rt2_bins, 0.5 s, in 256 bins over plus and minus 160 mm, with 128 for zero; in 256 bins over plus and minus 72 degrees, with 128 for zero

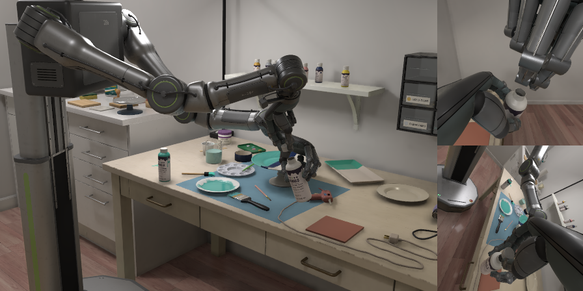R 792 -122 309, 31 13 -94, -63 77 -10, 20, tips 18 36 147, 28 74 149, 8 75 149, -12 51 67, -26 50 61. L 829 -103 211, 9 -67 -73, -94 20 -29, 40, tips 18 -24 148, 27 -82 149, 8 -83 149, -12 -51 66, -26 -50 60. Camera 945 -1460 682, -25 93 -27, 97 26 0

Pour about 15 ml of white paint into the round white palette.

0 128 128 128 128 128 128 244 128 128 128 128 128 128 128 128 128 128 128 128 128 128 128 105 187 131 131 126 131 197 128 128 128 128 128 128 128 128 128 128 128 128 128 128 128
